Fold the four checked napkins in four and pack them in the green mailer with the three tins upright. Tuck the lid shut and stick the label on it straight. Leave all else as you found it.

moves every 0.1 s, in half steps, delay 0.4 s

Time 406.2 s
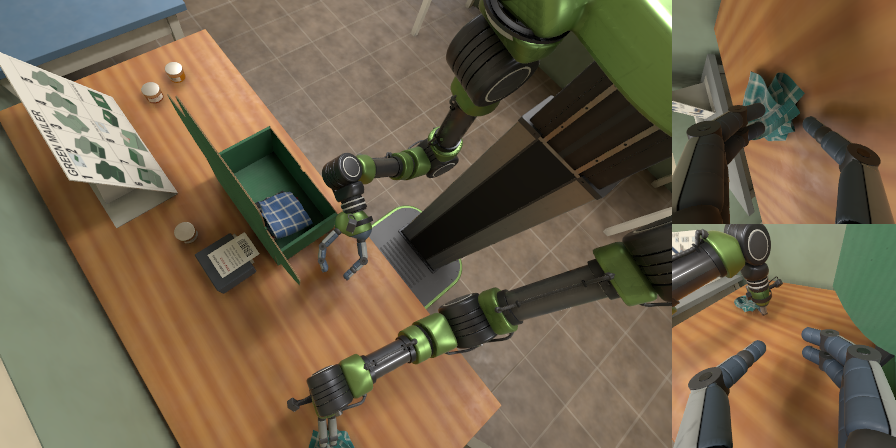C570 R522686285469538413406500534039t500471646i512528646m488528647e598693372 L519721193506566425492575566042t500530646i512471647m488471647e598676256

L505512482
L503508483
L499504485
L499502485500498500500
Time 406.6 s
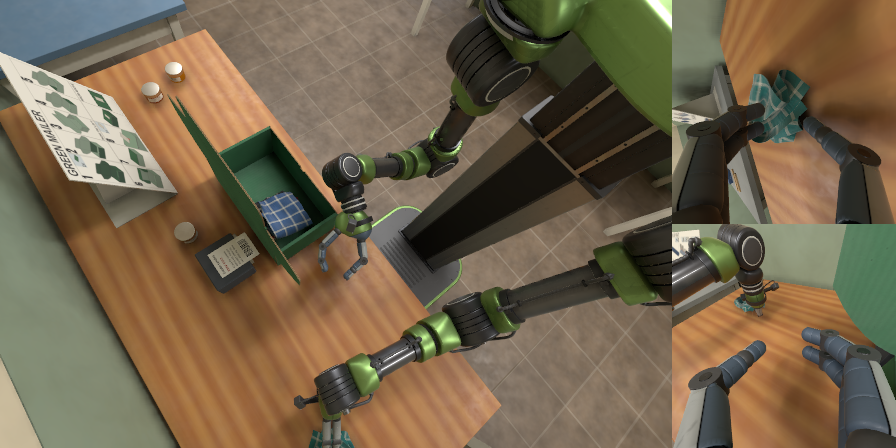C570 R522686285469538413406500534039t500471646i512528646m488528647e598693372 L522722190503564424498576564043t500530646i512471647m488471647e600677256

L498500486500496500500t500501500
L495500485498494501500t500502500
L493500486498492501500
L491500486498490501500
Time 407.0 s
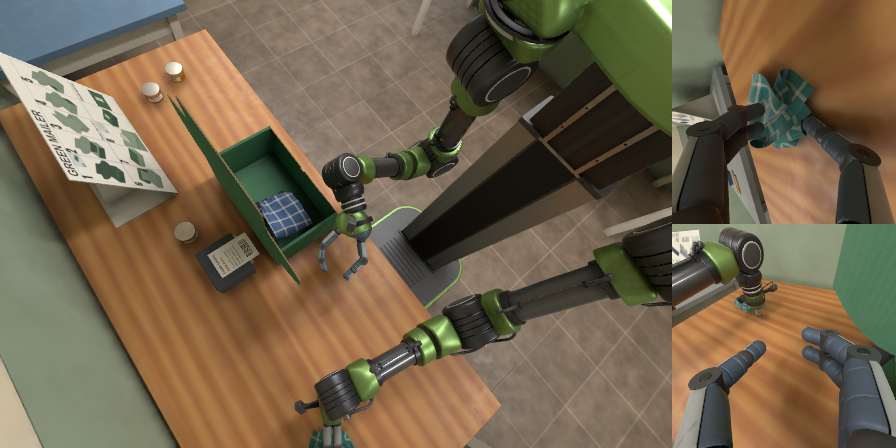C570 R522686285469538413406500534039t500471646i512528646m488528647e598693372 L522723188503564424498576564042t500530646i512471647m488471647e599677254

L492500488501490502500t500503500
L493500490501488502500
L496500491502484504500
L494500492501478506500t500503501
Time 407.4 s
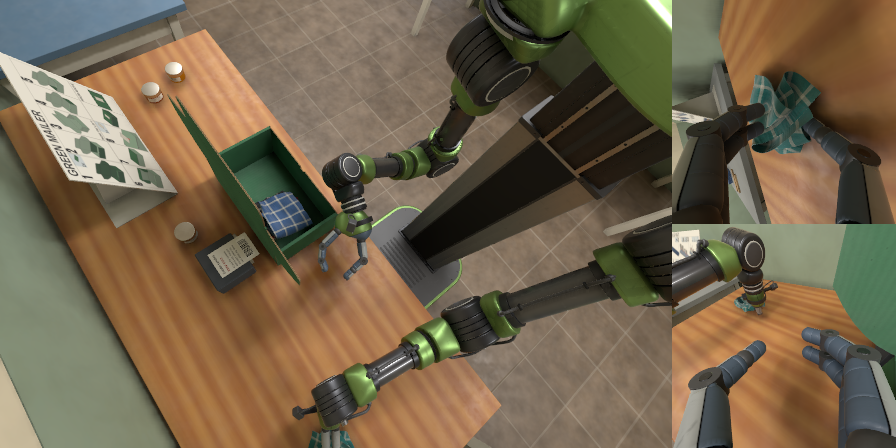C570 R522686285469538413406500534039t500471646i512528646m488528647e598693372 L521724185505564423496577564042t500529645i512471647m488471647e597674253

L494500492502474508500t500504501
L495500494502470508500
L496500495502472508500
L498500496502476508500
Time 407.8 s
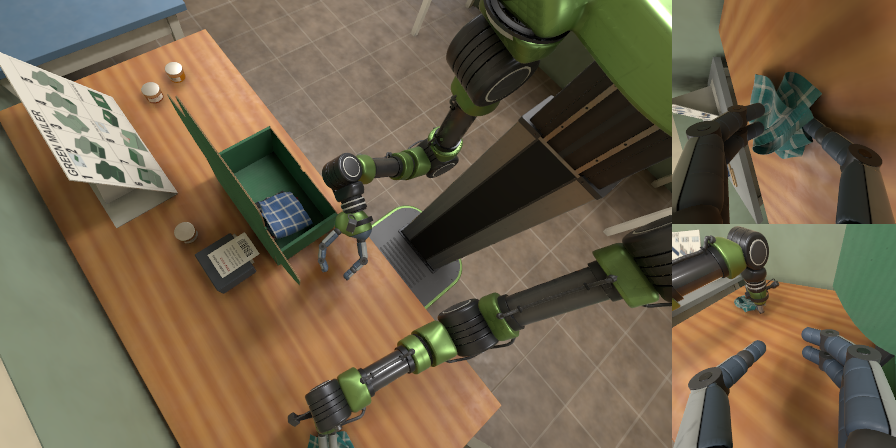C570 R522686285469538413406500534039t500471646i512528646m488528647e598693372 L520723183511565424490576564042t500530645i512471647m488471647e593671251

L499500498501484506500t500504501
hold
hold
hold
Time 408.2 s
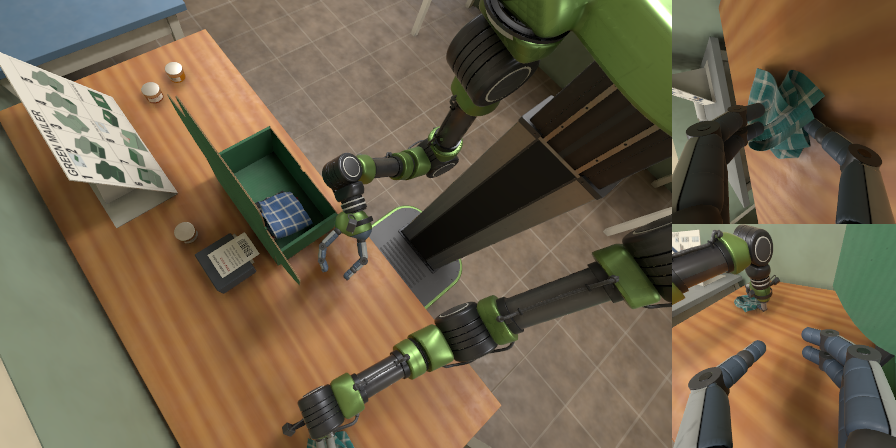C570 R522686285469538413406500534039t500471646i512528646m488528647e598693372 L519723182520566427477575562042t500530645i512471647m488471647e589667249

Lt500505501
hold
L501500502
L500500509
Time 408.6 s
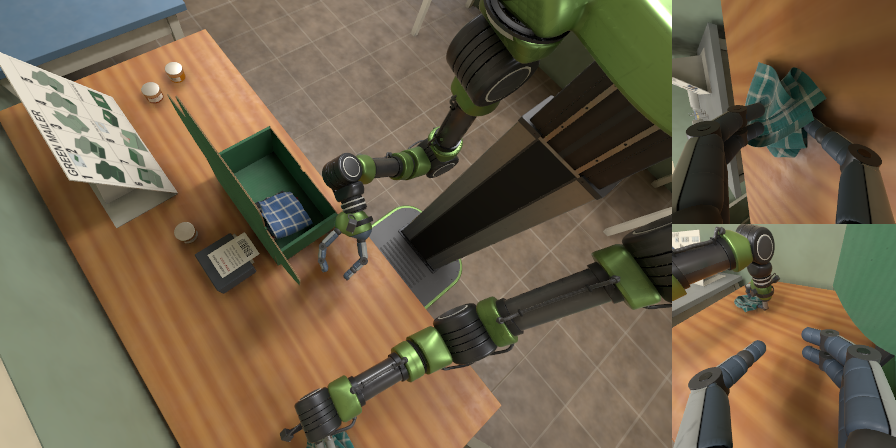C570 R522686285469538413406500534039t500471646i512528646m488528647e598693372 L518723182522567429472574561043t500530645i512471647m488471647e589667248

L498500514
L496498520t500505501
L494496520
L493496519501500502500
L492496517504498503500t500501500i500501500m500501500
L493496512507496506500t500499500
L493494508511494508500t500497499i500502499m500502499
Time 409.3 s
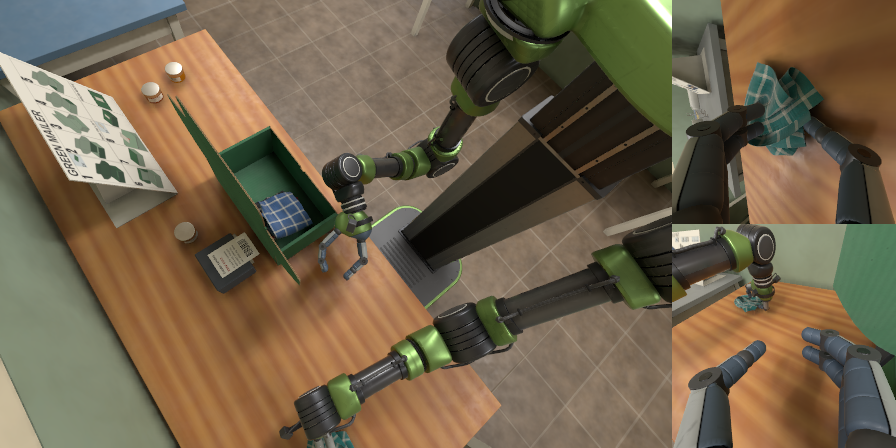C570 R522686285469538413406500534039t500471646i512528646m488528647e598693372 L518723184522567429472574561043t500531646i512471647m488471647e589667249

L490492502517492512500t500493498i500505499m500504499
L489490501521488517500t500491498i500506499m500506499
L488492499525486519500t500499500i500501500m500500501
L488492499528484522500t500498500i500502500m500502500
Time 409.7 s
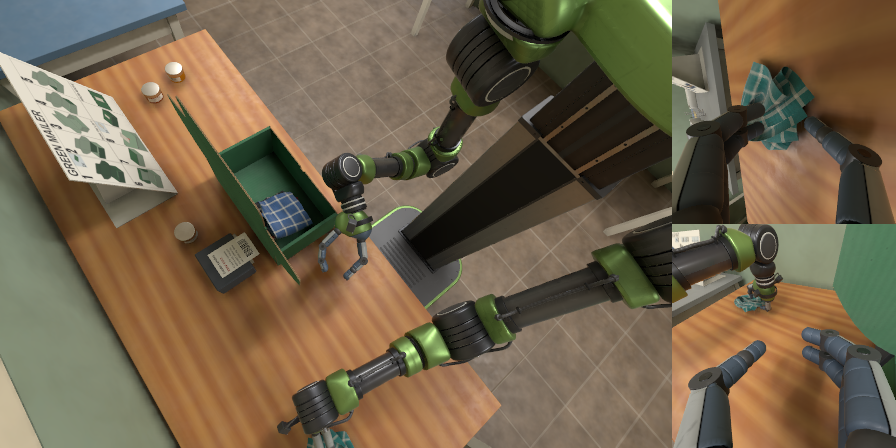C570 R522686285469538413406500534039t500471646i512528646m488528647e598693372 L516723187522569431470572562043t500531646i512471647m488471647e588667250

L488492497532484525500t500501500i500500501m500500501
L487492495534482526500t500496500i500503500m500503500
L488492494535482528500t500500501i500500501m500501500
L488494494534480526500t500497500i500503499m500503499
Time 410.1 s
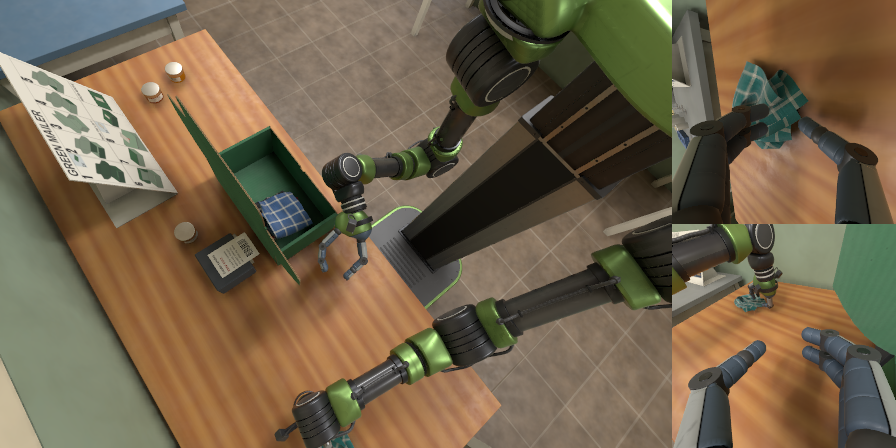C570 R522686285469538413406500534039t500471646i512528646m488528647e598693372 L514722187520578441459561568033t500525645i512476646m488475646e588665246

L488494494534482526500t500501501i500501500m500501500
L490494494531484523500t500497499i500504499m500503499
L491494495528486522500t500498500i500502500m500502500
L494496496525486519500i500501500m500501500
